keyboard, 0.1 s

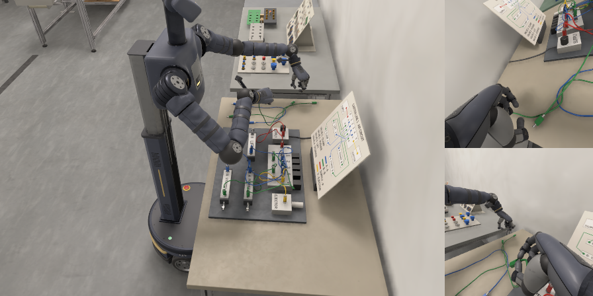R 154 1046 1537, 3 83 56, 90 -26 34, 0, tips 18 36 105, 18 57 108, 7 45 63, -10 42 56, -22 41 51. L 369 1164 1789, -8 99 -6, -58 1 81, 12, tips 17 -28 106, 17 -66 108, 7 -44 74, -10 -40 66, -22 -39 60. Base. Camera 1250, -3 66 75, 100 4 0

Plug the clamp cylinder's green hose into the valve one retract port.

L> d2 f15 w4 i1 e1 l1 x1
